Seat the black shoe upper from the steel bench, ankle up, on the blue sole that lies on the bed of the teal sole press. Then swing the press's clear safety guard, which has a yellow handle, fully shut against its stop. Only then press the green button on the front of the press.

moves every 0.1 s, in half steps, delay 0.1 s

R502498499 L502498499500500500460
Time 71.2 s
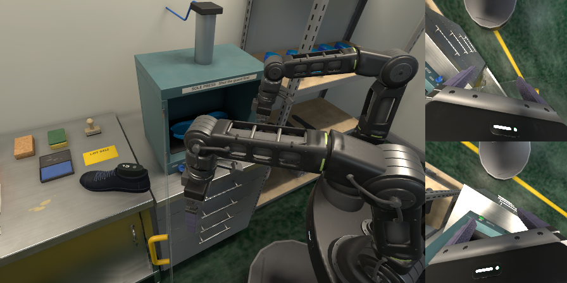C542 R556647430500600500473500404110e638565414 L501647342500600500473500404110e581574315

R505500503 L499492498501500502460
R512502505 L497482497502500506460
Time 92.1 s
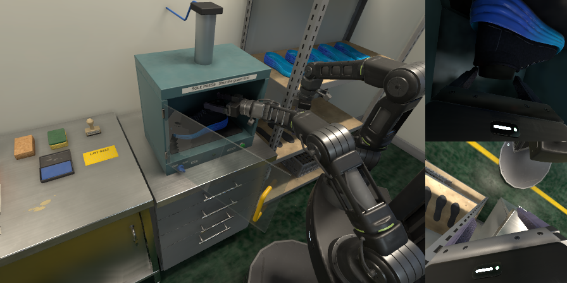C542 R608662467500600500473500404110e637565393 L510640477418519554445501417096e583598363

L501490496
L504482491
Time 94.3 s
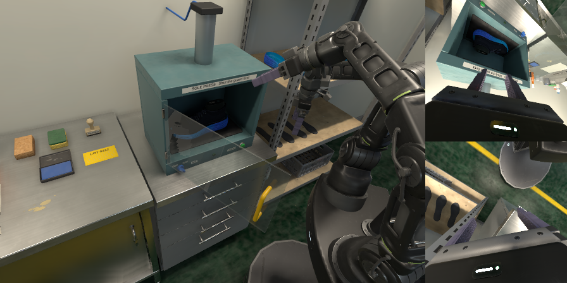C542 R608662467500600500473500404110e637565393 L544587424438567542439494421050e598567315

L512500406497518497500
L508512398499520498500
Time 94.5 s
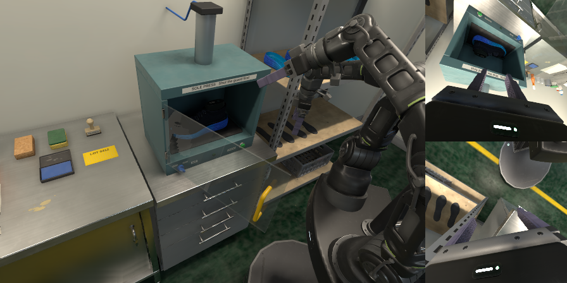C542 R608662467500600500473500404110e637565393 L546584415443570543435493424050e601566308

L507518395499520498500
L507518397500522500500
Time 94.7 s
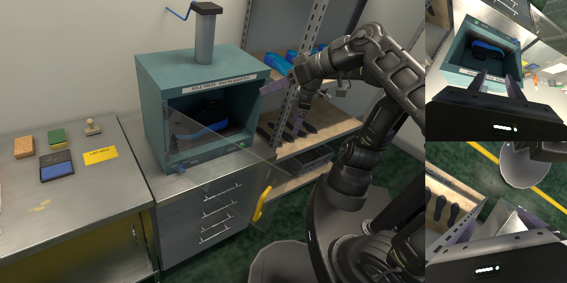C542 R608662467500600500473500404110e637565393 L547586404446570547429493430050e606566295

L507518397500522500500
L506518399498520499500
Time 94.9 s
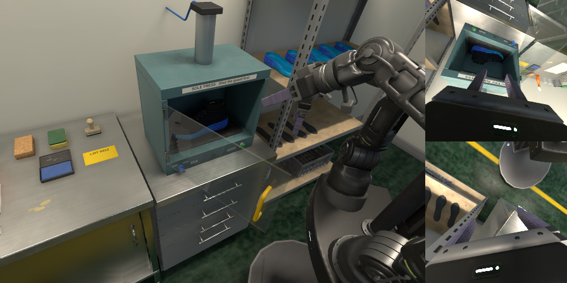C542 R608662467500600500473500404110e637565393 L547587395449570551425493434050e615568284

L506518399498520499500
L506518399498522501500e539538436
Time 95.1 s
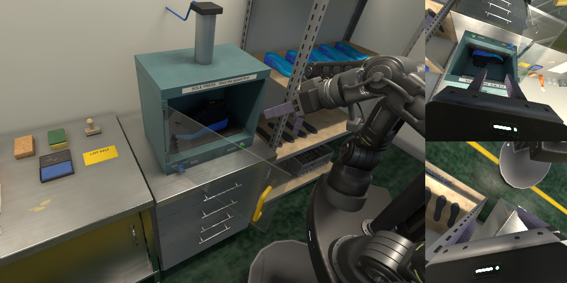C542 R608662467500600500473500404110e637565393 L548590381454569556419493442050e622571276

L507518397500522500500e531542438
L505520397498520499500e527542445
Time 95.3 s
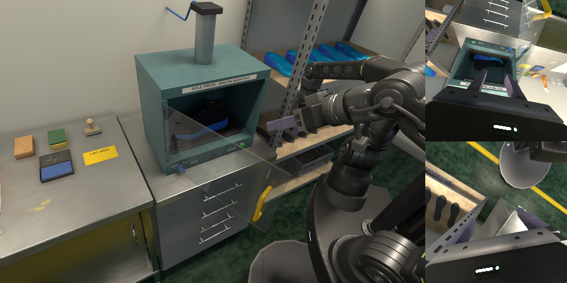C542 R608662467500600500473500404110e637565393 L549592370459569559414493449050e627575269

L505520397498520501500
L506520401498520501500
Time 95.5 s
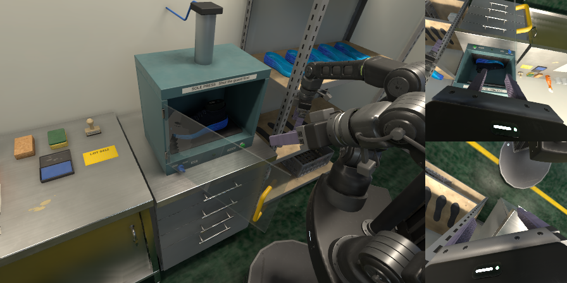C542 R608662467500600500473500404110e637565393 L549594359464569563411493456050e630580262

L505522403498520499500
L500534415495522497500
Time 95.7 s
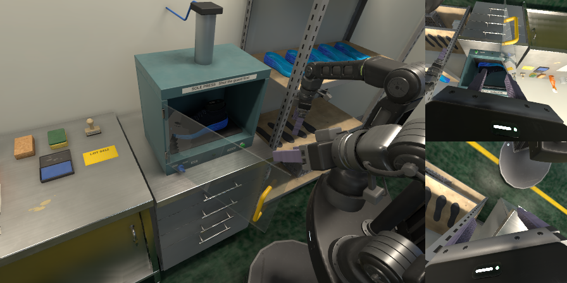C542 R608662467500600500473500404110e637565393 L550596347469569566407493463050e632585257

L492548432495522497500
L482566455493520496500
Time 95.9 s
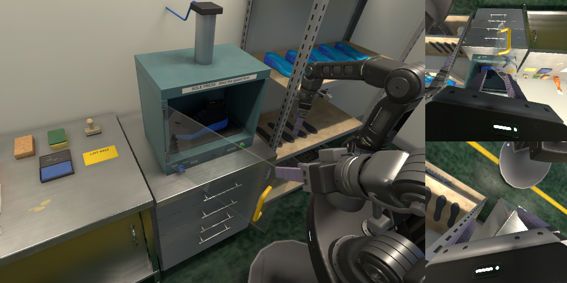C542 R608662467500600500473500404110e637565393 L550600338475569567404494471050e633589254

L475584476490520492500
L473588491489520491500
